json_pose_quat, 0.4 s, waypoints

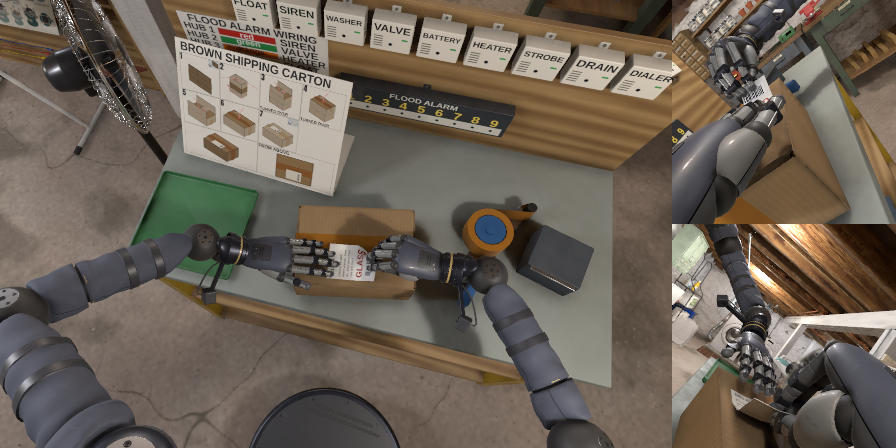R 500 52 144, -8 73 -68, -8 67 73, 0, tips 13 41 123, 20 49 125, 3 53 125, -11 46 120, -27 49 109. L 444 213 74, 11 -36 -93, -27 89 -37, 30, tips 55 -104 75, 27 -144 97, 4 -153 101, -18 -145 97, -39 -121 88. Base. Camera 242 35 992, 35 13 -93, 34 -94 -1
{"right": {"position": [0.500, 0.052, 0.144], "rotation": [0.020, 0.052, -0.915, -0.400], "gripper": 0.000, "thumb": [0.013, 0.041, 0.123], "index": [0.020, 0.049, 0.125], "middle": [0.003, 0.053, 0.125], "ring": [-0.011, 0.046, 0.120], "little": [-0.027, 0.049, 0.109]}, "left": {"position": [0.444, 0.213, 0.074], "rotation": [0.027, -0.142, 0.971, -0.188], "gripper": 0.030, "thumb": [0.055, -0.104, 0.075], "index": [0.027, -0.144, 0.097], "middle": [0.004, -0.153, 0.101], "ring": [-0.018, -0.145, 0.097], "little": [-0.039, -0.121, 0.088]}, "base": [0.000, 0.000, 0.000]}

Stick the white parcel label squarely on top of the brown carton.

{"right": {"position": [0.501, 0.052, 0.141], "rotation": [0.023, 0.052, -0.916, -0.398], "thumb": [0.026, 0.070, 0.109], "index": [0.019, 0.028, 0.114], "middle": [0.005, 0.037, 0.115]}, "left": {"position": [0.446, 0.209, 0.048], "rotation": [0.028, -0.143, 0.971, -0.189], "index": [0.027, -0.143, 0.096], "little": [-0.040, -0.123, 0.085]}}
